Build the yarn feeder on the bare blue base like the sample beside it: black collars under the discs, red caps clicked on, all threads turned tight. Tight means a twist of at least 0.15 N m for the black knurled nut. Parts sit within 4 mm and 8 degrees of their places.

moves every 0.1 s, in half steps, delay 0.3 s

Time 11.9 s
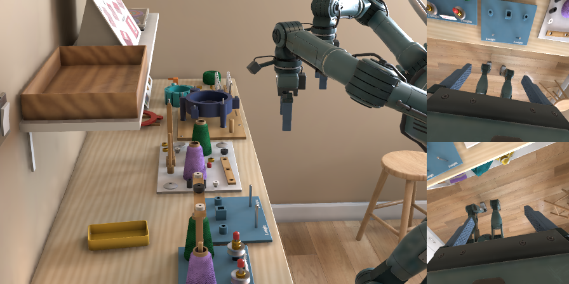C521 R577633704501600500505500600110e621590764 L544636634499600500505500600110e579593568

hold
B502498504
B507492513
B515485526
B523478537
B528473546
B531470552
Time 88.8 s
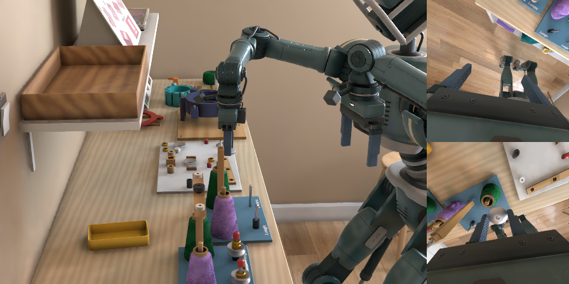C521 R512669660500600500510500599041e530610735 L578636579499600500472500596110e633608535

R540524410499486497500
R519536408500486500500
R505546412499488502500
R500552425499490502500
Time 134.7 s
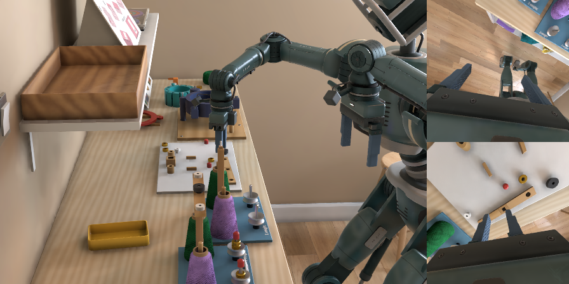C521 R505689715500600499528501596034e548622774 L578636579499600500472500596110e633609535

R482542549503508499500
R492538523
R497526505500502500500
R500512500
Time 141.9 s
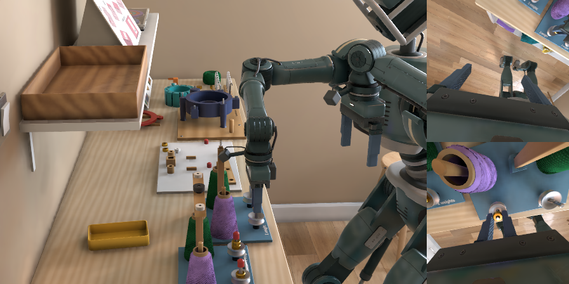C521 R528695625500600500493500600020e530625699 L578636579499600500472500596110e633609535

hold
hold
hold
R500496500
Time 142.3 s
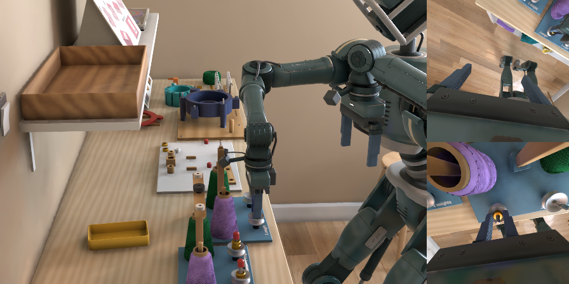C521 R528698625500600500493500600028e530627698 L578636579499600500472500596110e633608535

R500474500
R500452500
R500444500
R500450500
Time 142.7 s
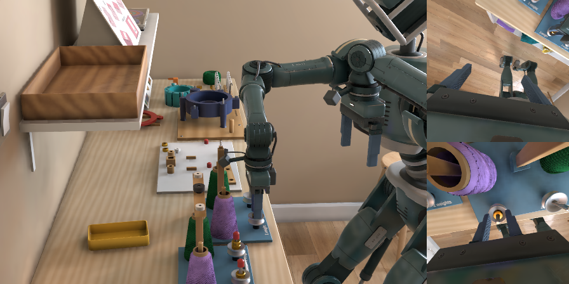C521 R528697625500600500493500600033e530627698 L578636579499600500472500596110e633609535

R500468500
hold
hold
hold
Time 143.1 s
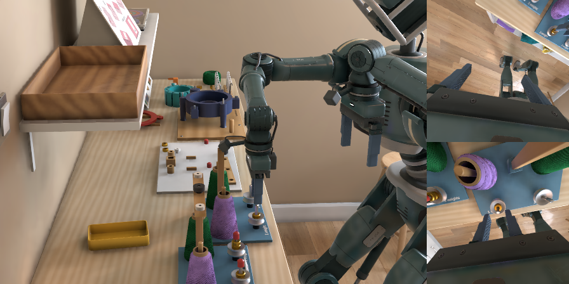C521 R528686625500600500493500600033e530621699 L578636579499600500472500596110e633609535

B500498500
B498493500
B496486500
B495479500
B494473500
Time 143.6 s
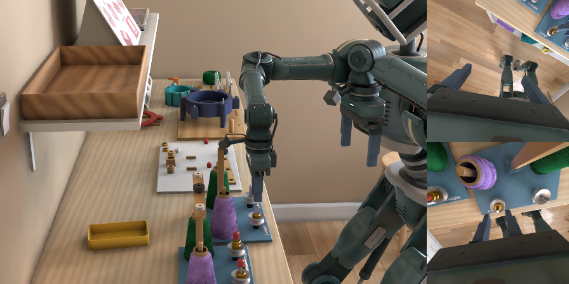C521 R528686625500600500493500600033e530621700 L578636580499600500472500596110e633609535

B493469500
B492467500
B492467500
B493468500
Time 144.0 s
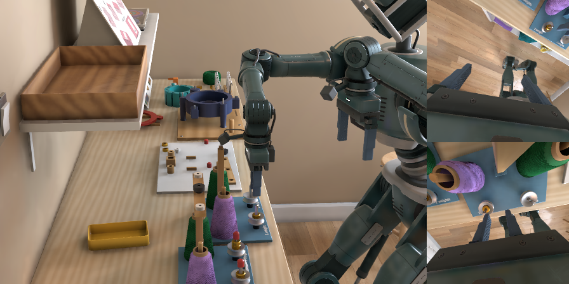C521 R527686635500600500493500600033e530621708 L577636589499600500472500596110e632609543

B494472500
B495477500
B496484500
B498492501
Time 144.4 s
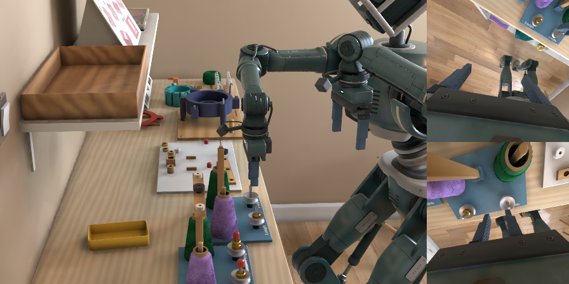C521 R527686649500600500493500600033e529621723 L577636604499600500472500596110e632609558

hold
hold
hold
hold
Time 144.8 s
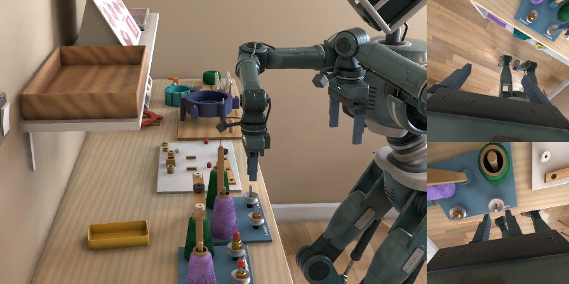C521 R526686656500600500493500600033e529621730 L576636610499600500472500596110e631608566

hold
hold
R488502518500502500500
R472504542500504500500
R456506567500512500500
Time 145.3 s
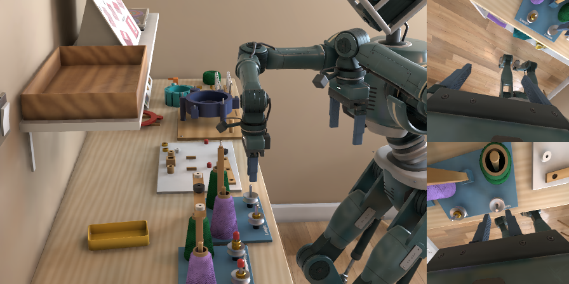C521 R526686655500600500493500600033e529621730 L576636610499600500472500596110e631608565

R448506581500518500500
R442506589500522500500
R441508591500522500500
R441508591500522500500
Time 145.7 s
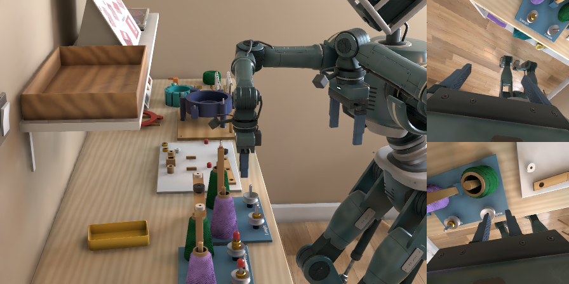C521 R520687665500600500499500600033e527621738 L576636610499600500472500596110e631609565

R441508591500522500500
R441506591500522500500
R441508591503522499500
R442508589503522499500
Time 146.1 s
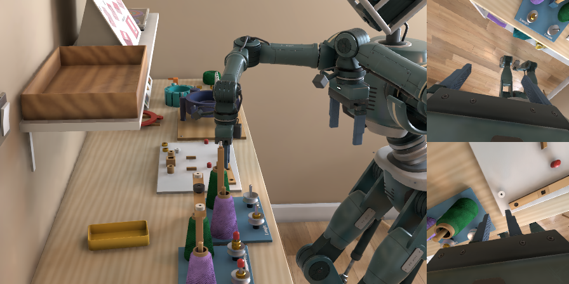C521 R507688685500600499515501599033e526621755 L576636610499600500472500596110e631609565

R444508590500522500500e512500552
R443506592500522500500e514498549
R441506591500522500500e514500542
R442506589500520500500
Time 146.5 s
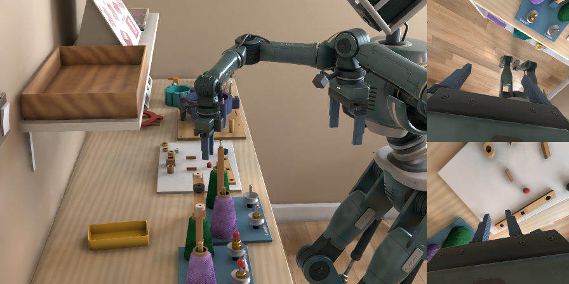C521 R496690702500600500529500596033e528623769 L576636610499600500472500596110e631609565

R442506589502520501500
R442508589502522501500
R441508591500522500500
R442508589500522500500
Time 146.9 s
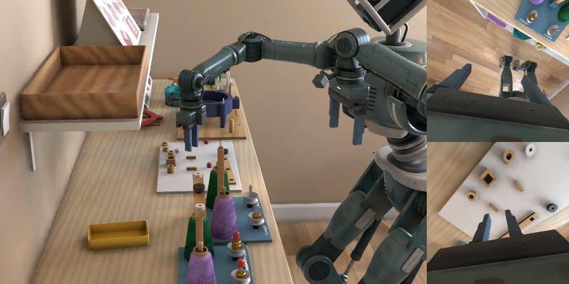C521 R481691724501600500546500589033e530623778 L576636610499600500472500596110e631609565

R442508589500522500500
R445514584501520503500
R452520574501518503500
R468528551
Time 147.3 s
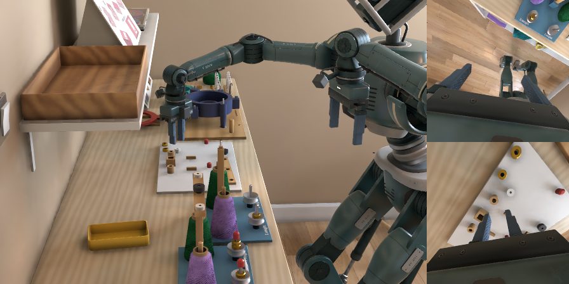C521 R469693743501600500560500580033e532625782 L576636610499600500472500596110e631609565

R481530526500504500500
R492520507
R496510503
hold
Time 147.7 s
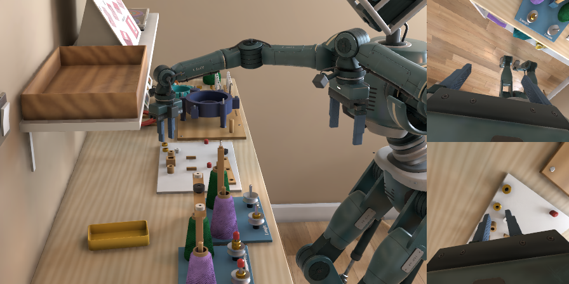C521 R460698756500600500568500574033e531629779 L576636610499600500472500596110e631609565

hold
hold
hold
hold
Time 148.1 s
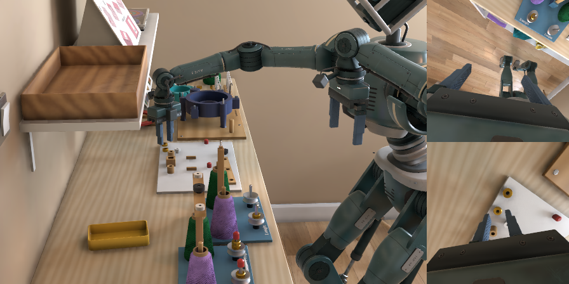C521 R459700757500600500568500573033e530631778 L576636610499600500472500596110e631609565

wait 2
R501516498
R501530498
R501532498
R500524500
R500516500
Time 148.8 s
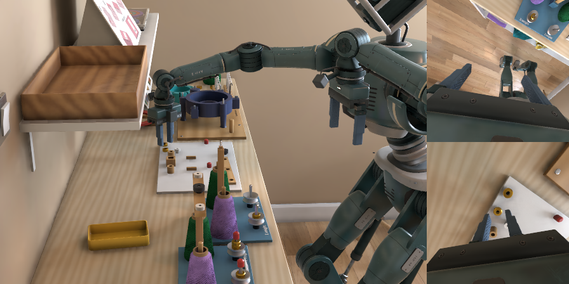C521 R459702757500600500568500573033e530631778 L577636610499600500472500596110e631609565

R500508500
hold
hold
R499500502500500500480
